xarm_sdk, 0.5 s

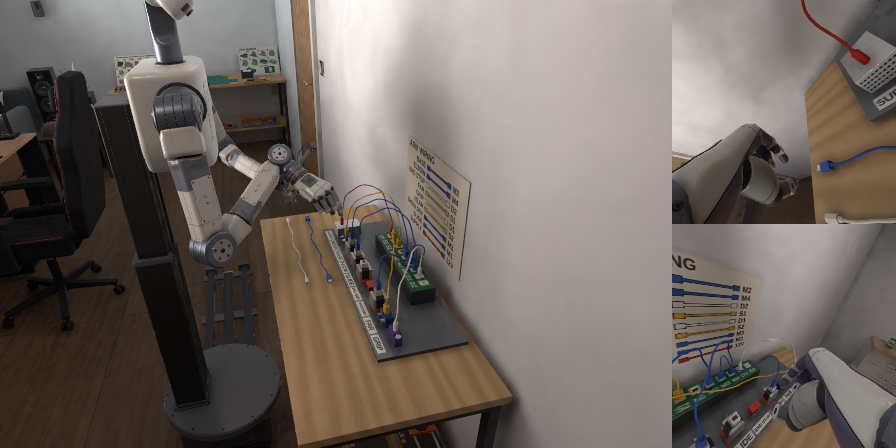R 446 -202 265, 44 -8 -89, 39 -88 27, 12, tips 15 27 124, 15 66 125, 6 43 74, -10 40 66, -22 39 59. L 396 249 108, 8 50 -87, -92 -30 -25, 12, tips 16 -28 124, 16 -66 125, 6 -44 74, -10 -40 66, -22 -39 59. Base. Camera 213 -1327 850, 18 86 -48, 97 -22 -4
right.set_servo_cartesian([445.9, -201.6, 264.9, 163.3, -20.9, 30.0])
right.set_gripper_position(110)
right.move_thumb(14.9, 27.4, 124.2)
right.move_index(15.3, 66.4, 125.2)
right.move_middle(6.3, 43.4, 74.2)
right.move_ring(-9.7, 40.0, 65.8)
right.move_little(-21.5, 38.9, 59.5)
left.set_servo_cartesian([396.5, 249.1, 107.7, -163.7, 25.6, -64.6])
left.set_gripper_position(103)
left.move_thumb(15.5, -28.1, 124.4)
left.move_index(15.6, -66.0, 125.4)
left.move_middle(6.1, -43.7, 74.0)
left.move_ring(-9.7, -40.5, 65.7)
left.move_little(-21.7, -38.8, 59.2)
base.move(0.0, 0.0, 0.0)

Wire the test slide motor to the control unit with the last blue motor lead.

right.set_servo_cartesian([438.1, -196.1, 224.4, 160.0, -3.3, 43.6])
right.move_thumb(14.8, 27.5, 124.2)
right.move_index(14.6, 66.4, 125.2)
right.move_middle(6.1, 43.3, 74.3)
right.move_ring(-9.8, 40.7, 65.1)
right.move_little(-21.1, 39.2, 59.4)
left.set_servo_cartesian([401.8, 252.7, 93.7, -166.2, 31.6, -70.7])
left.set_gripper_position(104)
left.move_thumb(15.7, -28.2, 124.4)
left.move_index(16.2, -65.5, 125.4)
left.move_middle(6.0, -43.8, 74.2)
left.move_ring(-9.8, -40.5, 65.9)
left.move_little(-20.7, -38.6, 59.4)
base.move(0.0, -0.1, 0.0)
